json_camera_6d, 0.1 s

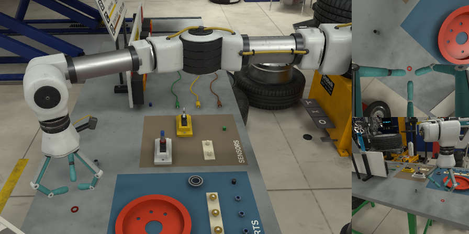R -246 186 790, 2 83 56, 22 54 -81, 26, tips 0 -19 168, 17 10 168, -17 10 168. Base. Camera 652, -1 -83 -56
{"arm": {"position": [-0.246, 0.186, 0.790], "rotation": [0.975, -0.144, 0.170, 0.221, 0.544, -0.809], "gripper": 0.026, "thumb": [0.000, -0.019, 0.168], "index": [0.017, 0.010, 0.168], "middle": [-0.017, 0.010, 0.168]}, "base": [0.000, 0.000, 0.000]}

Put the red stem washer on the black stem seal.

{"arm": {"position": [-0.252, 0.206, 0.807], "rotation": [0.975, -0.134, 0.177, 0.222, 0.549, -0.806], "gripper": 0.026, "thumb": [0.000, -0.019, 0.168], "index": [0.017, 0.010, 0.168], "middle": [-0.017, 0.010, 0.168]}, "base": [0.000, 0.000, 0.000]}
